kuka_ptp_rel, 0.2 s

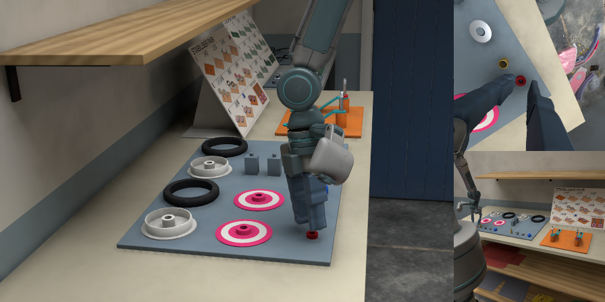R joints -5 56 101 27 28 -39, 559 102 46, -6 21 -98, -33 92 22, 27. Torso joints 320. Base. Camera 818 1022 536, -10 -93 -34, -99 13 -5

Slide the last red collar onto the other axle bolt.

PTP_REL {A1 -0.07, A2 1.77, A3 -0.77, A4 0.88, A5 -0.89, A6 -0.92}
